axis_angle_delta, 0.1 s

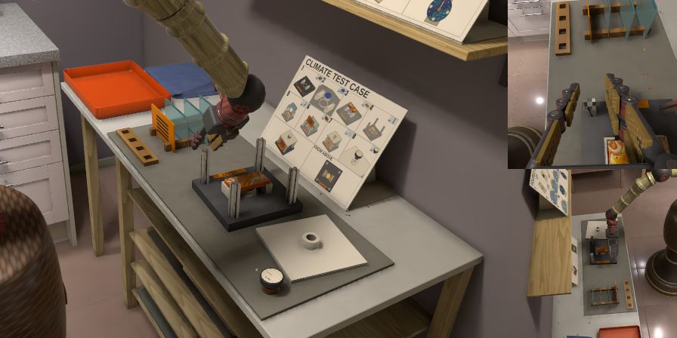R 625 286 146, -1 66 -75, 100 2 0, 39. Camera 86 -856 836, 44 73 -52, 88 -48 7

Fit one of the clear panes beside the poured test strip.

position: 1.0 3.1 3.3; rotation: -0.21 0.79 0.57 0.3; gripper: 2.3
